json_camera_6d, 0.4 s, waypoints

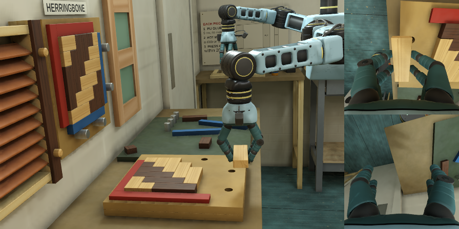R 270 -259 1844, 7 97 24, -40 25 -88, 112, tips 19 -66 131, 19 66 131, -19 66 131, -19 -66 131. L 170 97 967, 7 96 25, -98 2 19, 31, tips 18 23 131, 19 -23 131, -19 -23 131, -19 24 131. Base. Camera 462, -7 -97 -24
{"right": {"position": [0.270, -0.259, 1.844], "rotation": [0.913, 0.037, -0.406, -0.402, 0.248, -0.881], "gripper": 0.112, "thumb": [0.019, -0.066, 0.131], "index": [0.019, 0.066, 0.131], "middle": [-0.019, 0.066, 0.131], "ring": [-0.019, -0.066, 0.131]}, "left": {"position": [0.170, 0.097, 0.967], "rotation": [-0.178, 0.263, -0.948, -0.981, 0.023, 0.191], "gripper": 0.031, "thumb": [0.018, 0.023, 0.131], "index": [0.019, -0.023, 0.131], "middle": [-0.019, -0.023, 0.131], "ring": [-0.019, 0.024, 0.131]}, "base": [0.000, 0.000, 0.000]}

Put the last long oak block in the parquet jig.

{"right": {"position": [0.270, -0.259, 1.845], "rotation": [0.913, 0.037, -0.406, -0.402, 0.249, -0.881], "gripper": 0.112, "thumb": [0.019, -0.066, 0.131], "index": [0.019, 0.066, 0.131], "middle": [-0.019, 0.066, 0.131], "ring": [-0.019, -0.066, 0.131]}, "left": {"position": [0.164, 0.135, 0.929], "rotation": [-0.194, 0.249, -0.949, -0.979, 0.012, 0.203], "gripper": 0.016, "thumb": [0.018, 0.015, 0.128], "index": [0.019, -0.010, 0.127], "middle": [-0.019, -0.010, 0.127], "ring": [-0.019, 0.012, 0.127]}, "base": [0.000, 0.000, 0.000]}
